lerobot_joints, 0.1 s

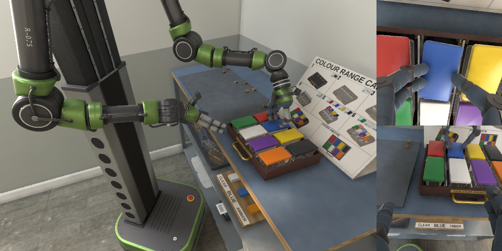R joints -37 -28 106 58 -47 31, 333 50 128, 68 48 -56, 65 -75 15, 126, tips 0 -75 145, 12 74 147, -12 74 147. L joints -1 11 77 33 -65 121, 573 155 87, 0 0 -100, 60 -80 0, 34, tips 0 26 145, 12 -24 146, -12 -27 146. Torso joints 816. Base. Camera 513 -628 643, -31 73 -60, 94 33 -9
{"right_j1.pos": -36.9, "right_j2.pos": -27.9, "right_j3.pos": 106.2, "right_j4.pos": 57.8, "right_j5.pos": -46.9, "right_j6.pos": 30.8, "right_grip.pos": 100, "right_thumb_x.pos": 0.0, "right_thumb_y.pos": -75.0, "right_thumb_z.pos": 145.5, "right_index_x.pos": 11.5, "right_index_y.pos": 74.1, "right_index_z.pos": 146.6, "right_middle_x.pos": -11.5, "right_middle_y.pos": 73.7, "right_middle_z.pos": 146.9, "left_j1.pos": -1.3, "left_j2.pos": 11.2, "left_j3.pos": 77.4, "left_j4.pos": 33.4, "left_j5.pos": -65.3, "left_j6.pos": 120.6, "left_grip.pos": 27, "left_thumb_x.pos": 0.0, "left_thumb_y.pos": 25.7, "left_thumb_z.pos": 145.2, "left_index_x.pos": 11.5, "left_index_y.pos": -24.1, "left_index_z.pos": 146.3, "left_middle_x.pos": -11.5, "left_middle_y.pos": -26.7, "left_middle_z.pos": 146.3, "t1.pos": 815.8, "forward.pos": 0.0, "left.pos": 0.0, "turn_left.pos": 0.0}

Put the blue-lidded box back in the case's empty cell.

{"right_j1.pos": -36.8, "right_j2.pos": -27.9, "right_j3.pos": 106.2, "right_j4.pos": 57.8, "right_j5.pos": -47.0, "right_j6.pos": 30.9, "right_grip.pos": 100, "right_thumb_x.pos": 0.0, "right_thumb_y.pos": -75.5, "right_thumb_z.pos": 145.3, "right_index_x.pos": 11.5, "right_index_y.pos": 74.3, "right_index_z.pos": 146.6, "right_middle_x.pos": -11.5, "right_middle_y.pos": 73.6, "right_middle_z.pos": 147.0, "left_j1.pos": -1.3, "left_j2.pos": 11.0, "left_j3.pos": 77.1, "left_j4.pos": 33.7, "left_j5.pos": -64.3, "left_j6.pos": 120.6, "left_grip.pos": 26, "left_thumb_x.pos": 0.0, "left_thumb_y.pos": 25.3, "left_thumb_z.pos": 145.2, "left_index_x.pos": 11.5, "left_index_y.pos": -23.7, "left_index_z.pos": 146.5, "left_middle_x.pos": -11.5, "left_middle_y.pos": -23.8, "left_middle_z.pos": 146.3, "t1.pos": 815.5, "forward.pos": 0.0, "left.pos": 0.0, "turn_left.pos": 0.0}
